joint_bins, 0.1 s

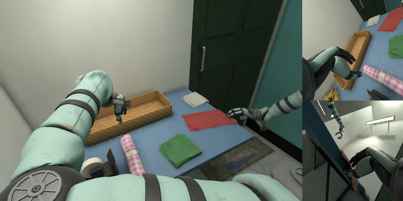R joints 64 56 -107 68 30 88 -12, 528 -196 779, 45 78 -44, 10 45 89, 20, tips 13 22 105, 17 55 106, 3 53 106. L joints 92 95 -79 98 126 -58 6, 549 364 1010, 0 0 -100, -87 50 0, 35, tips 13 -16 104, 18 -63 106, 4 -63 105. Torso joints 197. Base. Camera 86 427 1370, 77 -31 -56, -42 -91 -8

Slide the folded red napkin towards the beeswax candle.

128 128 128 127 128 128 128 28 128 128 128 128 126 128 128 127 128 128 128 128 128 128 128 128 110 128 128 128 128 128 128 128 128 128 128 128 128 128
